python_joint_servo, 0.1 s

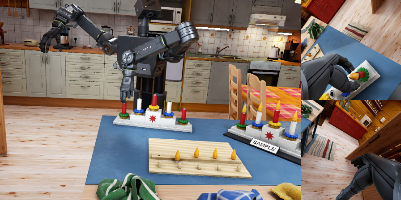R joints -14 128 27 114 101 -54 45, 494 -283 336, 0 0 -100, 100 0 0, 81, tips 13 -10 103, 18 89 104, 3 90 105, -11 90 102, -24 88 86. L joints 119 32 -125 125 85 -65 107, 409 96 130, -36 -12 -92, -88 -28 38, 29, tips 13 -18 104, 20 -60 105, 6 -60 106, -8 -34 56, -18 -33 50. Torso joints 709. Base. Camera 1519 724 480, -88 -39 -26, -42 91 7
right.servo_j([-0.244, 2.230, 0.463, 1.996, 1.765, -0.939, 0.793])
right.gripper.move(0.081)
right.move_thumb(0.013, -0.010, 0.103)
right.move_index(0.018, 0.089, 0.104)
right.move_middle(0.003, 0.090, 0.105)
right.move_ring(-0.011, 0.090, 0.102)
right.move_little(-0.024, 0.088, 0.086)
left.servo_j([2.074, 0.562, -2.189, 2.177, 1.479, -1.132, 1.875])
left.gripper.move(0.029)
left.move_thumb(0.013, -0.018, 0.104)
left.move_index(0.020, -0.060, 0.105)
left.move_middle(0.006, -0.060, 0.106)
left.move_ring(-0.008, -0.034, 0.056)
left.move_little(-0.018, -0.033, 0.050)
torso.move(0.709)
base.move(0.000, 0.000, 0.000)

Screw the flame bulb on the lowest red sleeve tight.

left.servo_j([2.099, 0.478, -2.208, 2.148, 1.626, -1.235, 2.530])
left.move_thumb(0.012, -0.018, 0.104)
left.move_ring(-0.008, -0.033, 0.055)
